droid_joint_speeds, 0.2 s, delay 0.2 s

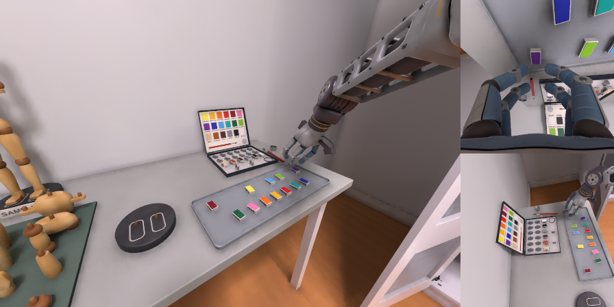R joints -10 14 96 16 48 -130, 869 153 57, 33 27 -90, -65 76 -1, 25, tips 18 -21 146, 18 20 146, -18 20 146, -18 -20 147. Torso joints 26. Base. Head 18 24. Camera 300 219 303, 87 29 -40, 31 -95 0

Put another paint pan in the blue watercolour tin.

[0.00, 0.06, 0.10, 0.05, -0.15, -0.07, 0.80, 0.000, 0.000, 0.000, 0.000, 0.000, 0.000, 0.000, 0.000, 0.000, 0.000, 0.000, 0.000, 0.000, 0.000, 0.000, 0.00, 0.00, 0.00]
